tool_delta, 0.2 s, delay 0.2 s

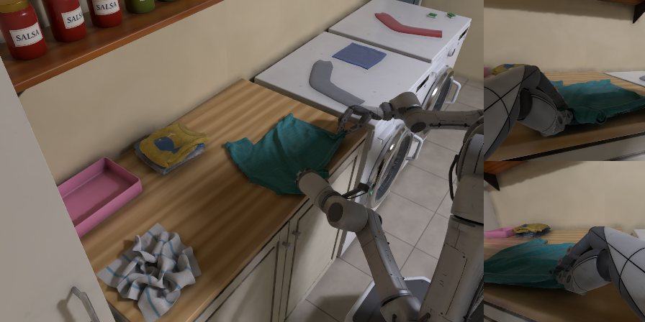R 349 878 1124, -62 63 -47, -76 -34 55, 0, tips 19 50 132, 26 61 137, 7 57 135, -11 51 132. L 211 877 890, 12 68 72, 75 41 -51, 0, tips 19 -50 131, 18 -65 136, 5 -60 134, -11 -56 132. Base. Camera 915, 0 67 75, 100 0 0

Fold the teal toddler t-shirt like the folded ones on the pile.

R502501498501500501500t504531482i494474488m499489494r500500500 L503497497498501498500t503472484i503525490m500509495r500499500 B500500500
